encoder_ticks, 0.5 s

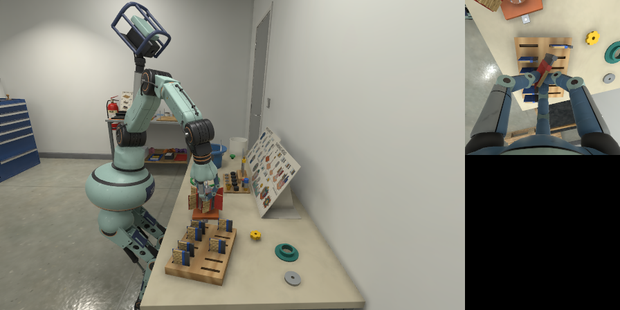R joints 51 33 80 18 65 -15, 374 -413 199, 9 13 -99, 72 -69 -2, 2, tips 0 -12 145, 6 5 143, -5 5 144. Torso joints 247. Base. Camera 407 -1137 612, 7 94 -33, 100 -6 5
2633,2424,2953,2250,2790,1876,2,0,-12,145,6,5,143,-5,5,144,247,0,0,2048

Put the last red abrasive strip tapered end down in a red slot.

2551,2342,3045,2242,2879,1501,2,0,4,136,-9,-6,131,10,-6,132,247,0,0,2048
